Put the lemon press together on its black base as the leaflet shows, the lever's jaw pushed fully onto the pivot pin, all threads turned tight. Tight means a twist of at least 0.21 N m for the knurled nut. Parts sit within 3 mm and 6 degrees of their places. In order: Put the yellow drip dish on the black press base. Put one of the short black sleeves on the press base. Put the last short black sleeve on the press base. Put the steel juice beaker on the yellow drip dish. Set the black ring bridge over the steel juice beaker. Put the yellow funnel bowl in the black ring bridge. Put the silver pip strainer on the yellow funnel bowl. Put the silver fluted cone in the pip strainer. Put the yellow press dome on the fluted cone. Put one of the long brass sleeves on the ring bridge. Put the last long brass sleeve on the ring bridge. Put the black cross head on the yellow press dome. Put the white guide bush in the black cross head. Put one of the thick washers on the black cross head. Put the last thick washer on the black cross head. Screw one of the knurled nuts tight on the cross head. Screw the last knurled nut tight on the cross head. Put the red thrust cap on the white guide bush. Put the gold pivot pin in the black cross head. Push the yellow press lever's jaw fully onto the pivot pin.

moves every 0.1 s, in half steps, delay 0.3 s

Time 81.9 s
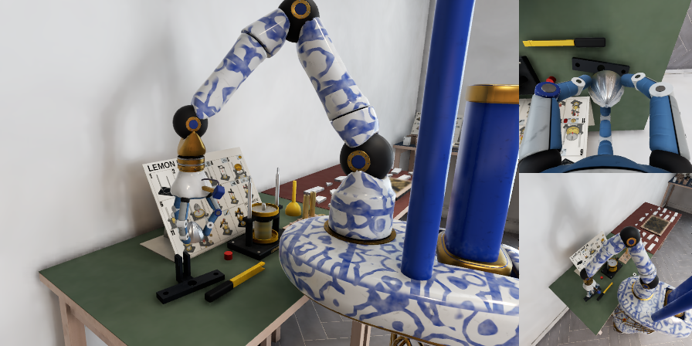C514 R466582439499600499406499467048t500468646i529517646m472516646e521464455

R589480578
R589480578502498498500
R589480578
R588478576
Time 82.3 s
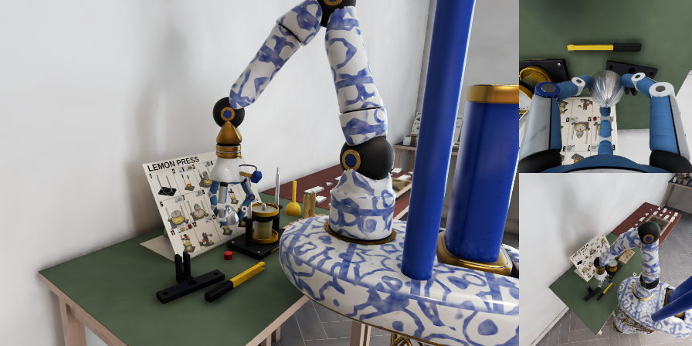C514 R485578456499600499406499466048t500468646i529517646m472516646e539456453

R588478576
R587480578500498498500
R580484585
R563490592
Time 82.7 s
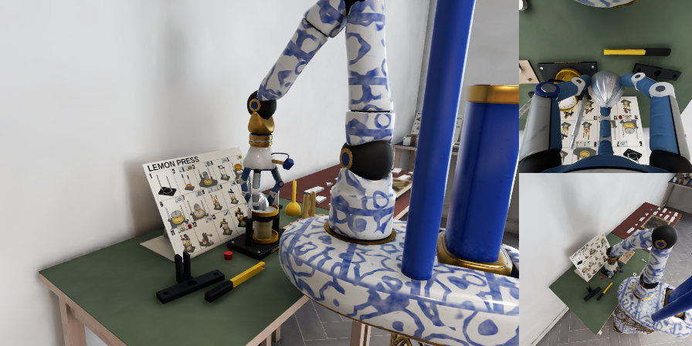C514 R504573473499600499406499465048t500468646i529517646m472516646e551452443

R516508595
R469526594
R443534582e478526618
R438536561
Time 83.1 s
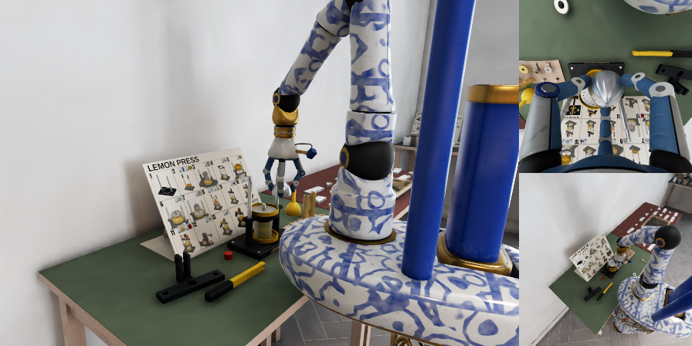C514 R519571491499600499407499464048t500468646i529517646m472516646e555452442

R456536536
R479534515
R493520505
R498506500502498500500i483491494m516490494
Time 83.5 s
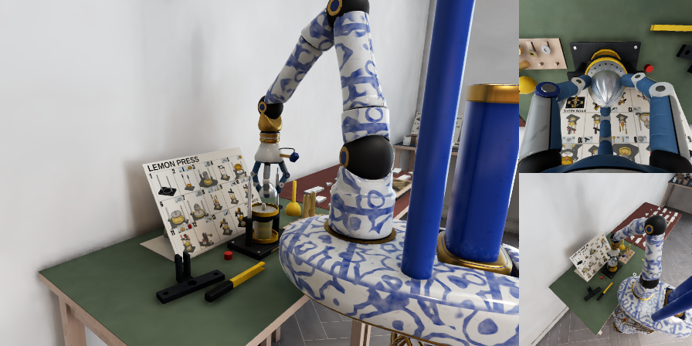C514 R508578507500600498407500464048t500468646i529517646m472516646e550457465

hold
hold
hold
R500508502498500498500
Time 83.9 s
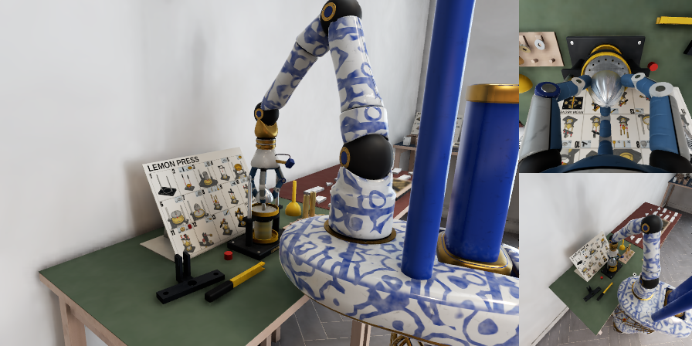C514 R507582508500600499407500463048t500468646i529517646m472516646e548459471

R498518500
R498524500498500498500
R500524500
R500522500
